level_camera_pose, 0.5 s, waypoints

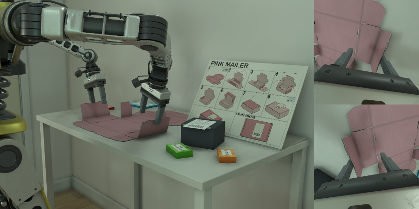R -25 298 1292, -20 95 23, -63 -31 71, 80. L -257 300 1555, 20 95 -23, -63 30 72, 80. Base. Camera 1172, 0 19 98, 100 0 0
R494574573480595523437469571080 L436575639520595477437530572080 B500500500

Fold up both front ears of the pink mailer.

R496580560490599512435485574080 L423580642509599489435514574080
